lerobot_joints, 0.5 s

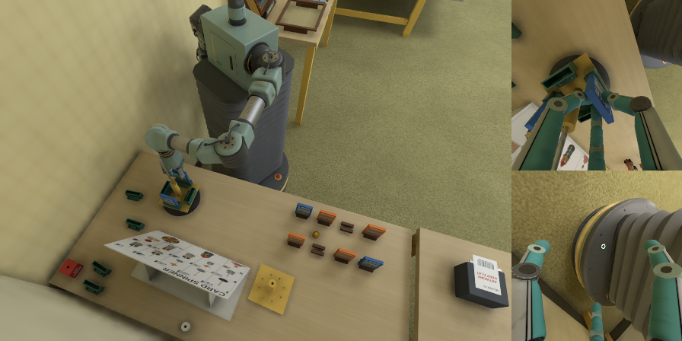R joints -20 37 -57 45 -55 32 37, -78 -314 407, -12 48 -87, 42 82 39, 142, tips 0 -82 147, 71 41 147, -71 41 147. L joints 82 32 -94 97 -130 103 -114, 501 154 864, -2 5 -100, -85 -53 -1, 11, tips 0 16 146, 10 -6 145, -10 -6 145. Torso joints 363. Base. Camera 633 820 1820, -34 -41 -85, -76 65 -1
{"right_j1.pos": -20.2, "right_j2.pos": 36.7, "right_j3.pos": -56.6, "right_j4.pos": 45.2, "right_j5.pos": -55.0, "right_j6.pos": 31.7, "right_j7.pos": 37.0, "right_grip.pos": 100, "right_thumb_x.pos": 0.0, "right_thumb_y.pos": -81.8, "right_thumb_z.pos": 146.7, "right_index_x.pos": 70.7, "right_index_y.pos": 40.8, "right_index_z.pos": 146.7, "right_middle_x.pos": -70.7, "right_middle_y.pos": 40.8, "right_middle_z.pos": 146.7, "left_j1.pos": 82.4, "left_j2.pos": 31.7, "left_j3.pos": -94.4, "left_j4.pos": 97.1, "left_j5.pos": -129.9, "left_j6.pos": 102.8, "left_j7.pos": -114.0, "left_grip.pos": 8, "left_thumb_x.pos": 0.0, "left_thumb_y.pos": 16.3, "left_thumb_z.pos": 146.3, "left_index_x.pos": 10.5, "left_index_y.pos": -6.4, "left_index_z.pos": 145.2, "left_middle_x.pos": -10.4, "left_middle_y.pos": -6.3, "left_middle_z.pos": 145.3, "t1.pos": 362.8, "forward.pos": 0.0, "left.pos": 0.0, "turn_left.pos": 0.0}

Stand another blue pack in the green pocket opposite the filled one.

{"right_j1.pos": -20.2, "right_j2.pos": 36.7, "right_j3.pos": -56.7, "right_j4.pos": 45.3, "right_j5.pos": -55.0, "right_j6.pos": 31.6, "right_j7.pos": 37.1, "right_grip.pos": 100, "right_thumb_x.pos": 0.0, "right_thumb_y.pos": -81.8, "right_thumb_z.pos": 146.7, "right_index_x.pos": 70.7, "right_index_y.pos": 40.8, "right_index_z.pos": 146.8, "right_middle_x.pos": -70.7, "right_middle_y.pos": 40.8, "right_middle_z.pos": 146.8, "left_j1.pos": 81.0, "left_j2.pos": 33.4, "left_j3.pos": -93.4, "left_j4.pos": 98.6, "left_j5.pos": -130.3, "left_j6.pos": 100.5, "left_j7.pos": -113.1, "left_grip.pos": 0, "left_thumb_x.pos": 0.0, "left_thumb_y.pos": 9.4, "left_thumb_z.pos": 143.2, "left_index_x.pos": 11.1, "left_index_y.pos": -1.6, "left_index_z.pos": 144.4, "left_middle_x.pos": -11.2, "left_middle_y.pos": -1.5, "left_middle_z.pos": 144.6, "t1.pos": 362.8, "forward.pos": 0.0, "left.pos": 0.1, "turn_left.pos": 0.0}
